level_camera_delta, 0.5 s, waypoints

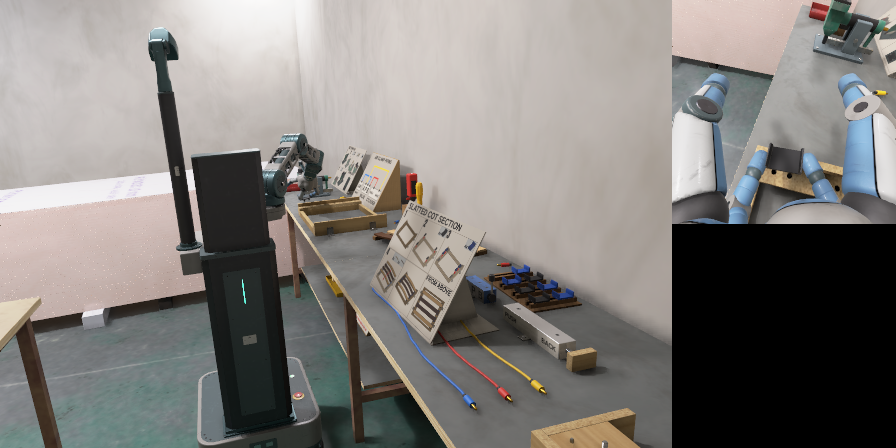R -205 471 2538, -27 61 75, 89 46 -5, 119, tips 0 -93 157, 93 0 158, 0 44 157, -42 0 161. Base. Camera 597, -2 25 97, 100 7 0

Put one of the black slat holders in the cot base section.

R500505500501500500486t500500500i500500500m500486496r511500497 B500500500
